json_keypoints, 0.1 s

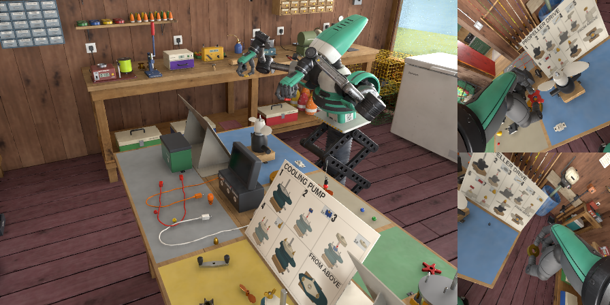R 492 -212 1131, 0 0 -100, 100 0 0, 14, tips 16 27 107, 18 66 108, 6 44 63, -10 43 56, -22 41 51. L 491 208 1127, -1 0 -100, -100 1 1, 11, tips 18 -28 107, 18 -63 108, 6 -45 63, -10 -43 56, -22 -42 51. Base. Camera 1316 1506 1657, -34 -82 -46, -92 39 -1
{"right": {"points": [492.6, -212.4, 1250.5, 475.2, -212.3, 1130.6, 508.8, -212.3, 1130.4], "thumb": [16.3, 26.5, 106.7], "index": [18.0, 65.9, 108.3], "middle": [6.1, 44.5, 63.1], "ring": [-10.0, 42.9, 55.6], "little": [-21.8, 41.5, 50.8]}, "left": {"points": [491.8, 208.8, 1247.3, 475.3, 208.6, 1127.4, 506.5, 208.3, 1127.1], "thumb": [18.0, -28.1, 107.5], "index": [17.9, -63.3, 108.2], "middle": [6.0, -45.3, 62.5], "ring": [-10.1, -43.1, 55.9], "little": [-21.9, -41.7, 50.9]}, "base": [0.0, 0.0, 0.000]}

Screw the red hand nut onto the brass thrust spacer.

{"right": {"points": [492.5, -213.5, 1250.5, 481.9, -213.2, 1130.6, 501.9, -213.2, 1130.5], "thumb": [16.1, 33.3, 102.9], "index": [18.5, 56.5, 104.3], "middle": [6.1, 44.0, 63.1], "ring": [-10.2, 42.4, 56.0], "little": [-21.4, 41.2, 51.3]}, "left": {"points": [491.7, 207.9, 1247.5, 480.8, 207.7, 1127.6, 500.8, 207.5, 1127.4], "thumb": [17.5, -33.0, 104.6], "index": [19.3, -56.3, 104.3], "middle": [6.0, -44.5, 63.0], "ring": [-10.2, -43.2, 55.5], "little": [-21.3, -41.3, 51.2]}, "base": [0.0, 53.4, -0.002]}
